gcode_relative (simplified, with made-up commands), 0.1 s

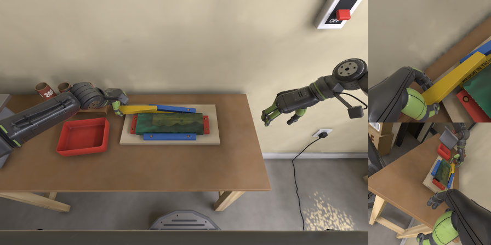R 441 -325 889, 1 0 -100, 1 100 0, 64, tips 15 9 124, 24 88 126, 6 88 125, -10 41 66, -21 39 60. L 554 256 812, 0 -4 -100, -100 9 -1, 31, tips 16 -25 124, 23 -71 125, 6 -70 125, -10 -43 56, -22 -42 51. Base. Head 0 56. Camera 94 0 1397, 56 0 -83, 0 -100 0

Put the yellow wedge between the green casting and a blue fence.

T1 G91 G1 X0.0 Y0.0 Z0.0 A0.0 B0.0 C0.0 S55.9
T1 M100 (thumb) 0.0 1.6 0.0
T1 M100 (index) -0.1 -1.2 0.0
T1 M100 (middle) 0.0 -1.5 0.0
T2 G91 G1 X0.3 Y-5.6 Z-0.3 A0.0 B0.0 C0.0 S16.0
